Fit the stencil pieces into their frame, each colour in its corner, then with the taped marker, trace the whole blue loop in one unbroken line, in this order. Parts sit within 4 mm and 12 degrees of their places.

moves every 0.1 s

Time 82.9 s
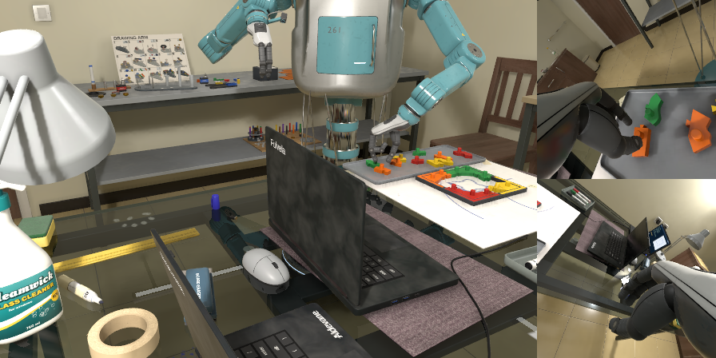C522 R497544573500600500509500400031t515524624i524570625m506570625e453532645 L583605555500600500597500474011t515472624i515434626m506456574e651540597

hold
hold
hold
L501505500t500496500i500506500
L501510500
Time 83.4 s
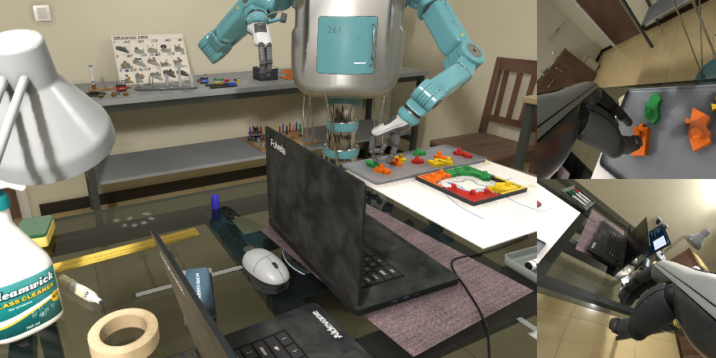C522 R497544573500600500509500400031t515524624i524570625m506570625e453532645 L583606555500600500597500474010t515471624i515435626m506456574e651540597

L500510500t500496500i501506500
L500507500t500496500i501506500
Lt500496500i501506500
Lt500496500i501506500
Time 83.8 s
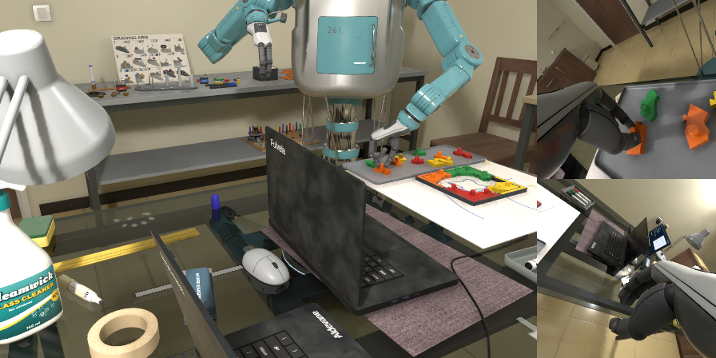C522 R497544573500600500509500400031t515524624i524570625m506570625e453532645 L583609555500600500597500474002t515467625i516443626m506456574e649541597

Lt500498499i500504498m500500499
L500501500i500503498m500500498
Lm501500497
hold
hold
